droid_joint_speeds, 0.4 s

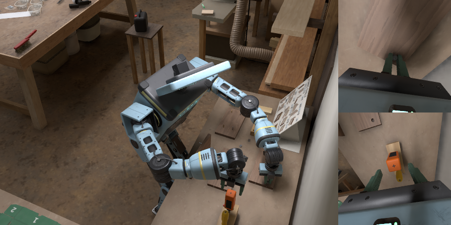R joints 127 35 -85 77 95 -102 118, 592 -237 1038, 0 0 -100, 97 25 0, 72. L joints 111 3 -104 43 96 -76 -16, 644 67 810, 0 0 -100, 83 55 0, 13. Torso joints 399. Base. Camera 983 -1032 2312, -50 54 -68, 76 65 -5

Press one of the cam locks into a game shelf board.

[0.00, 0.00, 0.00, 0.00, 0.00, 0.00, 0.00, 0.35, 0.01, 0.00, 0.00, 0.01, 0.00, -0.02, 0.03, 0.75, 0.000, 0.000, 0.000, 0.000]
